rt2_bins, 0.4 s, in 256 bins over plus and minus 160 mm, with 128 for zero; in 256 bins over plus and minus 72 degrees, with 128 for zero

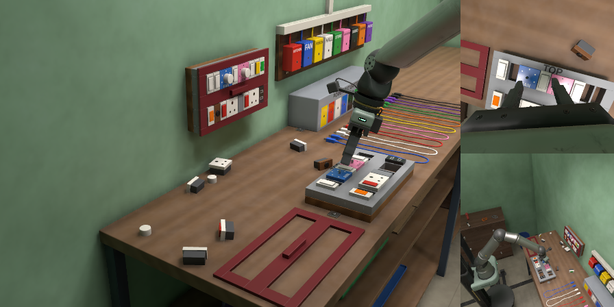R 606 -118 86, 21 18 -96, 34 -94 -10, 54. Base. Camera 199 909 546, 55 -74 -39, -81 -59 -1

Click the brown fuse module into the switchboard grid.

0 165 94 117 121 120 74 129 128 128 128
